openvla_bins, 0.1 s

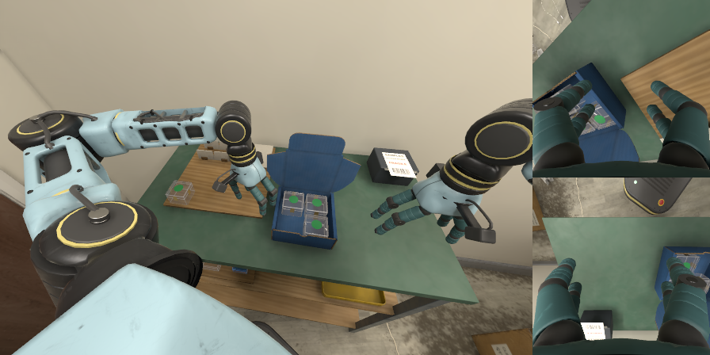R 297 97 395, 0 69 73, -99 -10 10, 112, tips 19 -66 131, 19 66 131, -19 66 131, -19 -66 131. L -31 56 524, 14 72 68, -73 -38 56, 74, tips 19 45 131, 19 -45 131, -19 -46 131, -19 45 131. Base. Head 39 47. Camera 520, 0 -68 -73

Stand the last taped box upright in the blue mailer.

128 128 128 128 128 128 255 128 128 128 128 128 128 128 128 128 128 128 128 110 124 132 131 140 143 169 128 128 128 128 128 128 128 128 128 128 128 128 128 128 128 128 128
